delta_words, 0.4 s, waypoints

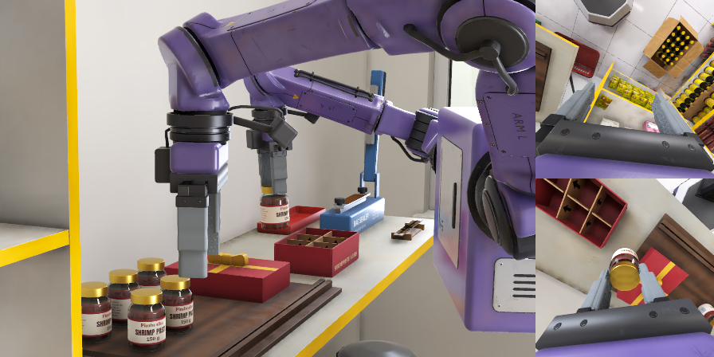R 14 259 1740, 7 100 3, 39 0 -92, 46. L -70 214 934, 0 100 0, -7 0 -100, 94. Base. Camera 1290, 0 14 99, 100 -1 0

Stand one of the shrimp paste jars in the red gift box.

R right 38 down 19 away 82 tipaway 1 tipright 1 close 10 L near 1 B500500500
